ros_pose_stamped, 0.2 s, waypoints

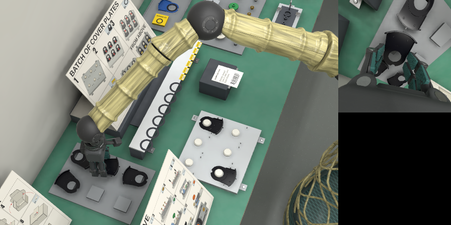R 881 -531 69, 1 1 -100, 63 78 1, 58. Base. Camera 1117 342 1716, -28 -46 -84, -82 57 -4
pose: {position: {x: 0.8809, y: -0.5307, z: 0.0686}, orientation: {x: 0.334, y: 0.942, z: 0.004, w: 0.005}}
gripper: {position: 0.0584}
base: {forward: 0.0000, left: 0.0000, turn_left: 0.000}

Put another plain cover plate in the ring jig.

pose: {position: {x: 0.8674, y: -0.5240, z: 0.1028}, orientation: {x: 0.339, y: 0.941, z: 0.005, w: 0.004}}
gripper: {position: 0.0536}
